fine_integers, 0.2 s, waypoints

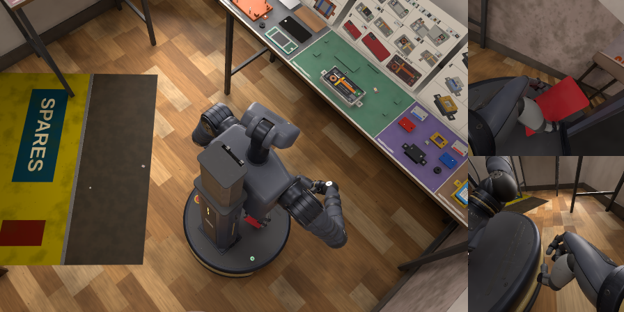R 286 -72 282, -61 20 -77, 28 96 4, 11, tips 18 28 107, 18 65 108, 7 43 75, -10 40 66, -21 39 59. L 34 -78 336, -86 -28 -42, -31 95 1, 74, tips 15 -2 125, 24 -90 125, 6 -92 125, -10 -43 56, -22 -42 51. Base. Camera -400 -314 2164, 29 27 -92, 74 -67 4
28565,-7186,28234,-3261,-24290,-1679,1113,1757,2826,10666,1773,6548,10770,666,4330,7460,-964,4017,6587,-2067,3898,5948,3354,-7756,33628,3217,-19886,1949,7402,1485,-201,12454,2408,-9046,12540,620,-9161,12520,-996,-4323,5566,-2171,-4204,5117,0,0,0

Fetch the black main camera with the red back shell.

28566,-7180,28306,-3363,-24273,-1719,1113,1760,2788,10752,1773,6555,10766,665,4330,7469,-1049,3975,6584,-2155,3892,5928,4736,-7117,33228,2752,-21219,1485,5906,1570,-1201,12513,2295,-8420,12536,614,-8919,12520,-1009,-4353,5539,-2104,-4120,5180,1,6,11
